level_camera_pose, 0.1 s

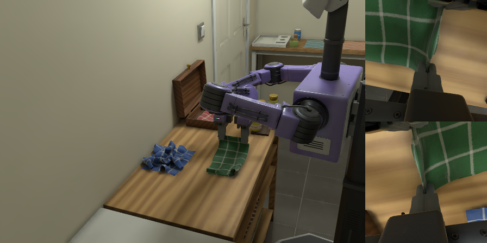R 126 793 1404, -2 100 -7, -40 -7 -91, 3. L 221 793 1360, -4 100 -6, 40 7 91, 4. Base. Camera 1642, -3 45 89, 100 7 0
R531698601498600493460493409003 L555698590496600494540507591004 B500500500

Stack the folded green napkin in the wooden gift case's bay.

R530689598499600492458492409000 L554689587496600494542507591006
